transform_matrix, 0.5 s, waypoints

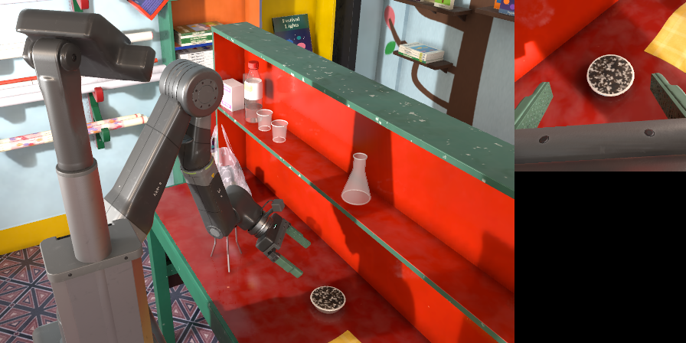R 61 -519 129, -53 -59 -61, -74 67 -1, 110. Camera -810 63 969, 77 -40 -49, -47 -88 0
matrix: -0.416 -0.742 -0.526 0.061 -0.449 0.670 -0.591 -0.519 0.791 -0.010 -0.612 0.129; gripper: 0.110

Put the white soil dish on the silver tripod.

matrix: -0.450 -0.714 -0.537 -0.002 -0.459 0.700 -0.547 -0.564 0.766 0.001 -0.643 0.024
